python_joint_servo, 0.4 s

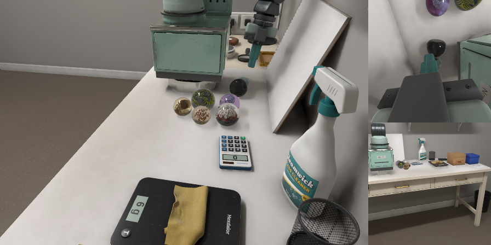R joints -81 34 1 144 -51 15 132, 78 219 122, 18 -15 -97, -1 -99 16, 0. Camera 933 180 425, -82 -19 -54, -22 98 -2
arm.servo_j([-1.420, 0.596, 0.016, 2.507, -0.887, 0.267, 2.312])
arm.gripper.move(0.000)

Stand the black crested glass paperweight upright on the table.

arm.servo_j([-1.434, 0.603, 0.018, 2.513, -0.874, 0.250, 2.333])
arm.gripper.move(0.040)
